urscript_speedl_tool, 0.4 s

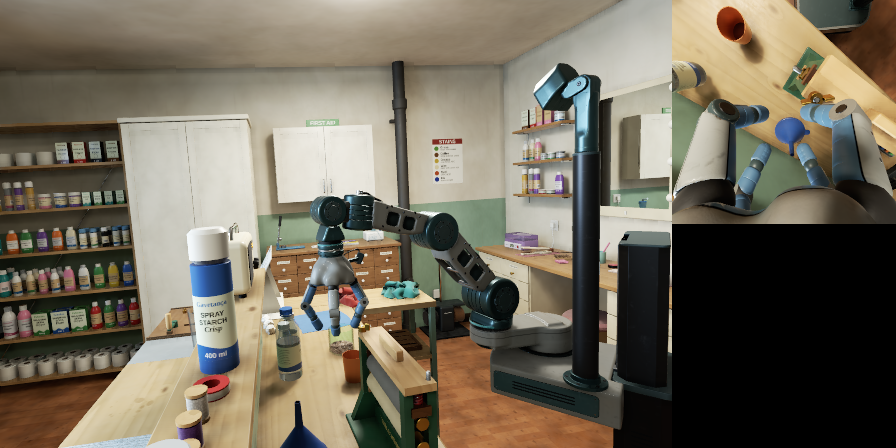R -20 318 869, 1 100 0, 0 0 -100, 60, tips 0 -40 157, 42 0 158, 0 40 158, -39 0 157. Base. Camera 564, -1 10 99, 100 6 0

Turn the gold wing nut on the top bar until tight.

speedl(in_tool([0.084, -0.026, 0.001, -0.01, -0.01, 0.04]), a=5)
rq_move(159)
set_thumb([0.000, 0.000, 0.000])
set_index([-0.004, 0.000, 0.000])
set_middle([0.000, 0.000, 0.000])
set_ring([0.000, 0.000, 0.000])
set_base([0.000, 0.000, -0.004])
